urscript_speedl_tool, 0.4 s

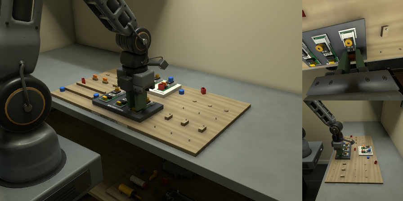R -47 375 769, 1 100 2, 77 0 -64, 18. Base. Camera 426, -1 43 90, 100 2 0

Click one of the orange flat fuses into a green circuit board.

speedl(in_tool([-0.001, 0.000, -0.018, 0.00, 0.01, 0.00]), a=5)
rq_move(180)
set_base([0.000, 0.000, 0.000])
